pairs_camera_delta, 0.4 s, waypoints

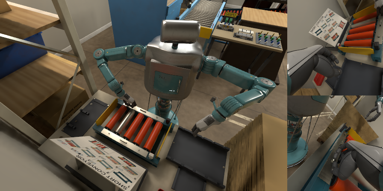R -105 86 1072, -1 66 75, 88 36 -31, 1, tips 13 35 106, 22 57 109, 7 44 72. L 296 197 750, -2 65 76, 89 -33 31, 20, tips 15 -29 125, 21 -64 125, 4 -64 125. Base. Camera 941, 1 -65 -76

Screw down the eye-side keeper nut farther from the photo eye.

R: position x=+1 y=-1 z=+1 rotation rx=+0.1 ry=+0.1 rz=+0.0 grip=-1 thumb thumb_x=+7 thumb_y=+1 thumb_z=-2 index index_x=-3 index_y=-2 index_z=-2 middle middle_x=+0 middle_y=+0 middle_z=+0 | L: position x=+0 y=+0 z=+0 thumb thumb_x=+0 thumb_y=+0 thumb_z=+0 index index_x=+0 index_y=+0 index_z=+0 middle middle_x=+0 middle_y=+0 middle_z=+0 | base forward=+0 left=+0 turn_left=+0.0
